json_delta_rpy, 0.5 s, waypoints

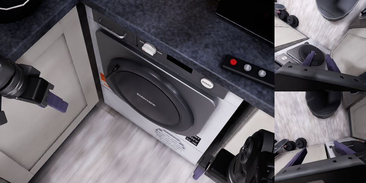R 541 -182 925, 0 0 -100, 0 100 0, 110. L 476 242 925, 26 -15 -95, -29 93 -22, 46. Camera 348 -93 1595, 37 26 -89, 59 -81 1

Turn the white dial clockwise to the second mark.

{"right": {"position": {"x": -0.1, "y": 0.0, "z": 0.0}}, "left": {"position": {"x": 113.5, "y": -21.6, "z": -53.1}, "rotation": {"roll": -20.2, "pitch": -18.3, "yaw": 24.6}}}
